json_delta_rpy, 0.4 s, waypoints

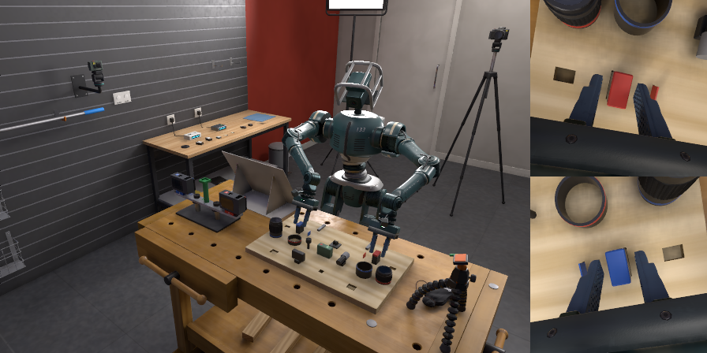R 622 6 72, 40 -3 -92, -6 -100 1, 37. L 645 378 73, 40 -2 -92, -6 -100 0, 37. Base. Camera 1942 756 969, -74 -53 -40, -58 82 -1

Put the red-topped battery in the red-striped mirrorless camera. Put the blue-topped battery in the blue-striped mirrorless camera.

{"right": {"position": {"x": 0.1, "y": -0.2, "z": 1.0}, "rotation": {"roll": 0.0, "pitch": -0.1, "yaw": 0.0}, "grip": 0.00}, "left": {"position": {"x": 0.0, "y": 0.1, "z": -0.1}, "rotation": {"roll": 0.0, "pitch": 0.0, "yaw": -0.5}, "grip": 0.00}, "base": {"forward": -0.1, "left": -0.1, "turn_left": 0.0}}
